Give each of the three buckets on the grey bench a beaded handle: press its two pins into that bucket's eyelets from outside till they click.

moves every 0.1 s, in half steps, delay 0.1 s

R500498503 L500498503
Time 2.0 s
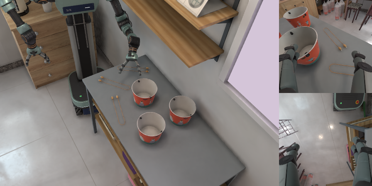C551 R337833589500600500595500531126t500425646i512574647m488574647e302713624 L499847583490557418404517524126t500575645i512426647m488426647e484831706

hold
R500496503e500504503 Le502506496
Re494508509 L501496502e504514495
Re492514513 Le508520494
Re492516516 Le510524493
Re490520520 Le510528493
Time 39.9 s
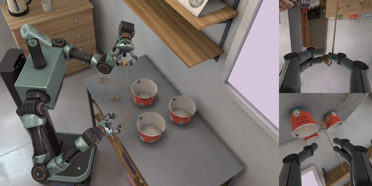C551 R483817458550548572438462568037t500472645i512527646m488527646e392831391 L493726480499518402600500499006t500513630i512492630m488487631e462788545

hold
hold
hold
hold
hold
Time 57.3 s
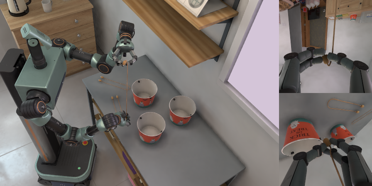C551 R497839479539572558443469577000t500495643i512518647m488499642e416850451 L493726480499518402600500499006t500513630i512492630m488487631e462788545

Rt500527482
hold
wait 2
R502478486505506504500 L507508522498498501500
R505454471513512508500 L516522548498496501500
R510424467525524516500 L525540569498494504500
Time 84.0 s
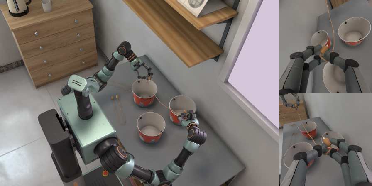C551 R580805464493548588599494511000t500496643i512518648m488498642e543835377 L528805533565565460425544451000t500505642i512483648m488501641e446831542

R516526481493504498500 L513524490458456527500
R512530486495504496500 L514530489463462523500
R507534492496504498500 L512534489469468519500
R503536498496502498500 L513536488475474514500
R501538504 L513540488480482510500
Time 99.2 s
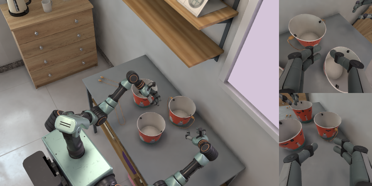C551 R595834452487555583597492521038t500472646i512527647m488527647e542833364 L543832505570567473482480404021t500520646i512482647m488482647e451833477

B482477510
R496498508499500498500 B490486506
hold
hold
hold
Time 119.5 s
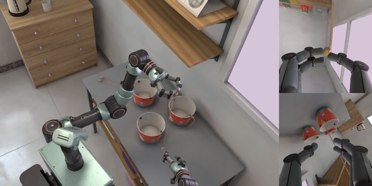C551 R558817406483549586408461504038t500472646i512527647m488527647e543829292 L551714428570518430571500571007t500513630i512488631m488492630e481776453

hold
hold
hold
hold
hold
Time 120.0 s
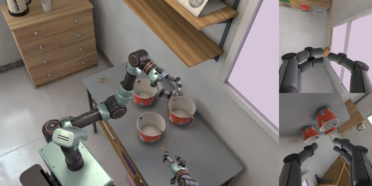C551 R558817406483549586408461504038t500472646i512527647m488527647e543829292 L551714428570518430571500571007t500513630i512488631m488492630e481776453

hold
hold
hold
hold
R496514508496500495500
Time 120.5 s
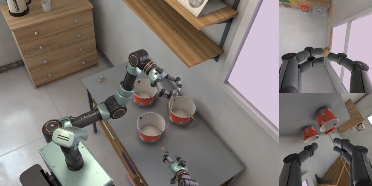C551 R558817406483549586408461504038t500472646i512527647m488527647e543829292 L551714428570518430571500571007t500513630i512488631m488492630e481776453

R497532520493500490500
R494546532488500487500
R491556542483502488500
R483558550480502490500
R475552554478502494500
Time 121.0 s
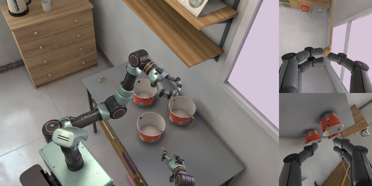C551 R557827413487557581405469507038t500472646i512527647m488527647e535844311 L551714428570518430571500571007t500513630i512488631m488492630e481776453

R470538550482502499500
R471526542486502501500
R479516531491500502500
R486508521
R493502510
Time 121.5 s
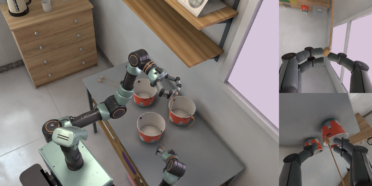C551 R551837425489568573405472512038t500472646i512527647m488527647e517854343 L550713428570518430571500571007t500513630i512488631m488492630e481776453

hold
R499498498
hold
hold
R497498502
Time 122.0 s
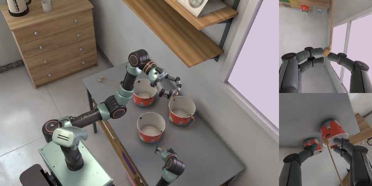C551 R551838426488568572405472512038t500472646i512527647m488527647e515854345 L550713428570518430571500571007t500513630i512488631m488492630e481776453

R496500505
R497504510
R496506515
R495504516
R497502512
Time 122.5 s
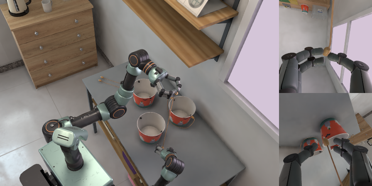C551 R550839429488568572405471512038t500472646i512527647m488527647e513854348 L550714428570518430571500571007t500513630i512488631m488492630e481776453

R498500507
hold
hold
R498500501
hold
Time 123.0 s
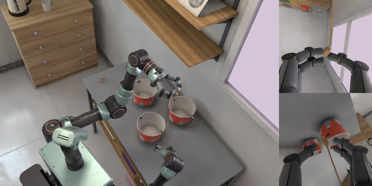C551 R550840431488568572405472512038t500472646i512527647m488527647e512853350 L550714428570518430571500571007t500513630i512488631m488492630e481776453

hold
R497498500
hold
hold
Rt500506500i500495500m500494500
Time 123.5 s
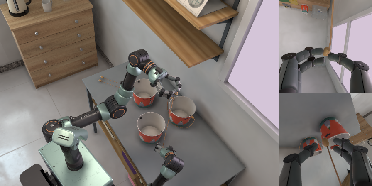C551 R550840431489568572405472512038t500472646i512527647m488527647e512853351 L550714428570518430571500571007t500513630i512488631m488492630e481776453

hold
Rt500506500i500495500m500494500
Rt500506500i500495500m500494500
Rt500506500i500495500m500494500
Rt500506500i500495500m500494500
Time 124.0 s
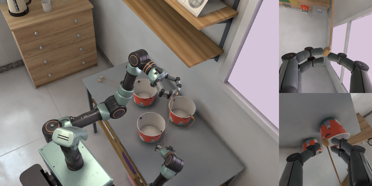C551 R550840431489568572405472512025t500479646i512522647m488521647e512853351 L550714428570518430571500571007t500513630i512488631m488492630e481776453

Rt500506500i500495500m500494500
Rt500506500i500495500m500494500
Ri500495500m500494500
Ri500495500
Rt500503498i500498499m500498499
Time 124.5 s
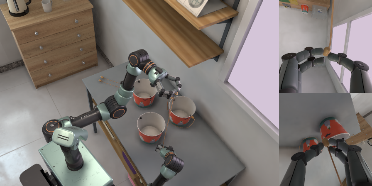C551 R550840431489568572405472512009t500488646i512515647m488512647e512853351 L550713428570518430571500571007t500513630i512488631m488492630e481776453

Rt500506497i500496498m500497498
Rt500507497m500497498
Rt500508497i500494498m500496499
Rt500509497i500493498m500496499
hold
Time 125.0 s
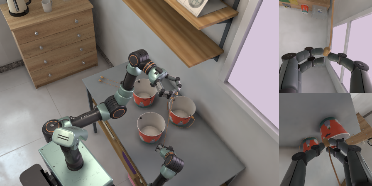C551 R550840431489568572405472512004t500490645i512515647m488508645e512853351 L550714428570518430571500571007t500513630i512488631m488492630e481776453

Ri500492497
hold
Rt500506498i500493498m500499500
Rt500504498i500494498m500501500
hold
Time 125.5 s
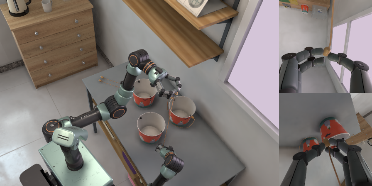C551 R550840431489568572405472512002t500491645i512516647m488506645e512853351 L550713428570518430571500571007t500513630i512488631m488492630e481776453

Rt500503499i500495499
Rm500501501
Rt500504498i500494498
Rt500504498i500494498
Rt500503499
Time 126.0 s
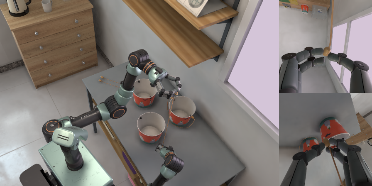C551 R550840431489568572405472512004t500491645i512516647m488508646e512853351 L550713428570518430571500571007t500513630i512488631m488492630e481776453

Rt500502499i500495499
hold
Rt500502499i500496499m500501500
hold
Rt500507498i500493498m500498499
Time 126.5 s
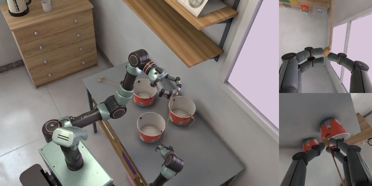C551 R550840431489568572405472512005t500490645i512516648m488508646e512853351 L550713428570518430571500571007t500513630i512488631m488492630e481776453

Rt500517492i500484494m500489495
Rt500528483i500475488m500480489
Rt500532478i500470485m500477487
Rm500482490
Rm500485491
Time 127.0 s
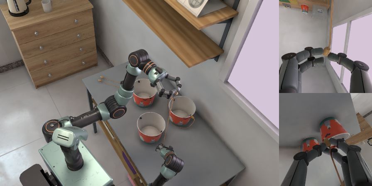C551 R550840431489568572405472512000t500495644i512516647m488499642e512853351 L550714428570518430571500571007t500513630i512488631m488492630e481776453

Rm500486492
hold
hold
hold
hold
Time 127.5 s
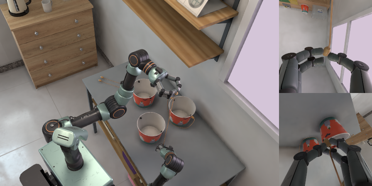C551 R550840431489568572405472512000t500495644i512517648m488498642e512853351 L550714428570518430571500571007t500513630i512488631m488492630e481776453

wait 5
Rt500528481m500487492
Rt500523486i500474488m500491495
Rt500518490i500478491m500495498
Rt500512494i500483494m500499500
hold
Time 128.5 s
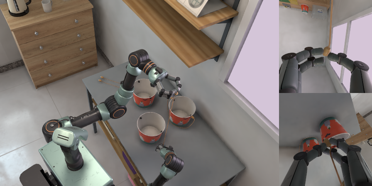C551 R550840431489568572405472512000t500495644i512517648m488499643e512853351 L550714428570518430571500571007t500513630i512488631m488492630e481776453

Rt500513493i500482493
hold
Rt500505496i500489495m500504500
Rt500490500i500501498m500517503
Rt500479501i500509498m500523503
Rt500478502i500510499m500526504
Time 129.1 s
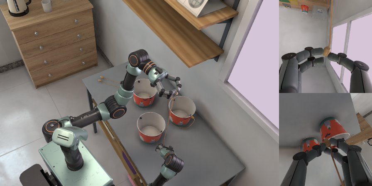C551 R550840431489568572405472512001t500492644i512517647m488503643e512853351 L550714428570518430571500571007t500513630i512488631m488492630e481776453

Ri500510500m500516501
Rt500494500i500504500m500507500
Rt500499500m500502500
hold
R498494491
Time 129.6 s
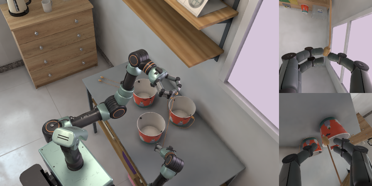C551 R550840431488568572405472512038t500471645i512527646m488527646e512853351 L550713428570518430571500571007t500513630i512488631m488492630e481776453

R501492484
R501492482
R501492482
R500494487
hold
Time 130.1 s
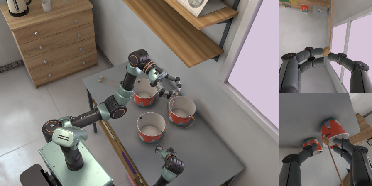C551 R551839427489568572405472512038t500472645i512527646m488527646e515854347 L550713428570518430571500571007t500513630i512488631m488492630e481776453

hold
hold
hold
hold
hold
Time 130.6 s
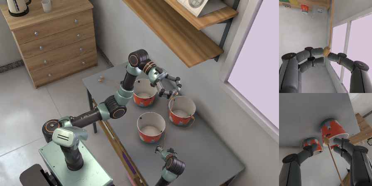C551 R551838427488568572405472512038t500472645i512527646m488527646e515854346 L550714428570518430571500571007t500513630i512488631m488492630e481776453

hold
hold
hold
hold
hold
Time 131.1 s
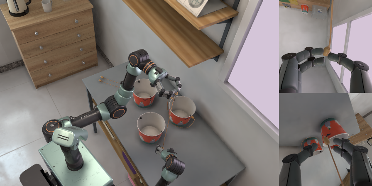C551 R551838427488568572405472512038t500472645i512527646m488527646e515854346 L550714428570518430571500571007t500513630i512488631m488492630e481776453

R497498500
R497500502
R496502505499500498500
R494504509
R492504513498500501500
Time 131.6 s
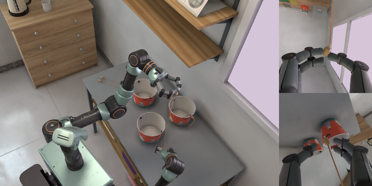C551 R551839428489568572405472512038t500472645i512527646m488527646e514854347 L550714428570518430571500571007t500513630i512488631m488492630e481776453

R494504512
R496502508497500500500
hold
hold
hold
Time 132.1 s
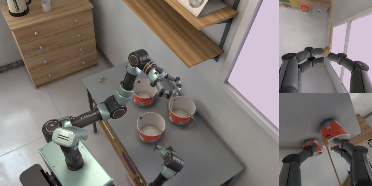C551 R550840430489570571405472512038t500472645i512527646m488527646e512853351 L550714428570518430571500571007t500513630i512488631m488492630e481776453

Rt500505500i500496500m500495500
hold
Rt500505500i500496500
Rt500505500i500496500m500495500
Rt500505500i500496500m500495500
